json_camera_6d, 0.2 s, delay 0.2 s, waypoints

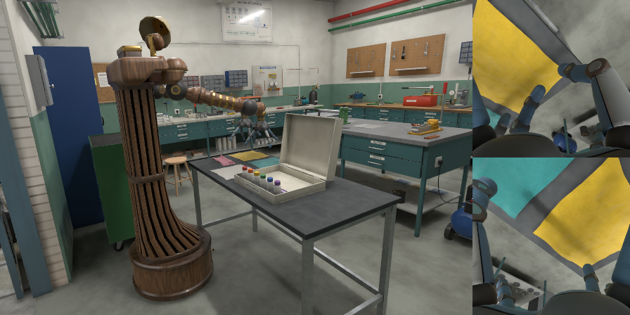R 201 -113 2217, 5 96 26, -49 -20 85, 195, tips 0 -110 179, 146 0 157, 0 109 179, -144 0 160. L 82 -160 2431, 6 96 26, -49 -20 85, 37, tips 0 28 179, 146 0 157, 0 -28 179, -146 0 157. Base. Camera 590, -5 -97 -26
{"right": {"position": [0.201, -0.113, 2.217], "rotation": [-0.873, 0.171, -0.457, -0.485, -0.200, 0.851], "gripper": 0.195, "thumb": [0.000, -0.110, 0.179], "index": [0.146, 0.000, 0.157], "middle": [0.000, 0.109, 0.179], "ring": [-0.144, 0.000, 0.160]}, "left": {"position": [0.082, -0.160, 2.431], "rotation": [-0.873, 0.172, -0.457, -0.485, -0.199, 0.851], "gripper": 0.037, "thumb": [0.000, 0.028, 0.179], "index": [0.146, 0.000, 0.157], "middle": [0.000, -0.028, 0.179], "ring": [-0.146, 0.000, 0.157]}, "base": [0.000, 0.000, 0.000]}

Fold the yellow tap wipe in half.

{"right": {"position": [0.202, -0.092, 2.222], "rotation": [-0.873, 0.172, -0.457, -0.485, -0.199, 0.851], "gripper": 0.195, "thumb": [0.000, -0.110, 0.179], "index": [0.146, 0.000, 0.157], "middle": [0.000, 0.110, 0.179], "ring": [-0.146, 0.000, 0.158]}, "left": {"position": [0.083, -0.139, 2.437], "rotation": [-0.874, 0.173, -0.454, -0.483, -0.204, 0.852], "gripper": 0.037, "thumb": [0.000, 0.028, 0.179], "index": [0.146, 0.000, 0.157], "middle": [0.000, -0.028, 0.178], "ring": [-0.146, 0.000, 0.157]}, "base": [0.000, 0.000, 0.000]}
